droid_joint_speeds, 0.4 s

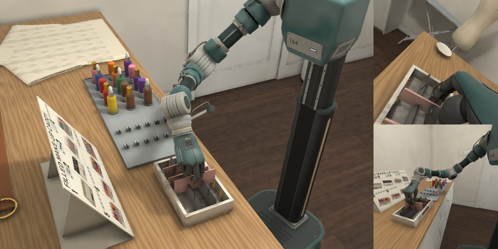R joints 43 21 -48 80 67 -65 -36, 568 32 84, -1 7 -100, 33 94 7, 0, tips 15 39 124, 23 52 126, 6 54 125, -10 43 56, -22 42 51. Torso joints 818. Base. Camera 1141 661 913, -52 -61 -60, -77 64 2

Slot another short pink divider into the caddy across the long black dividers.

[-0.02, -0.06, -0.03, -0.16, 0.00, 0.03, -0.08, 1.00, 0.000, 0.000, 0.000, 0.000, 0.000, 0.000, 0.000, 0.000, 0.000, 0.000, 0.000, 0.000, 0.000, 0.000, 0.000, 0.000, 0.000, 0.000, 0.000]
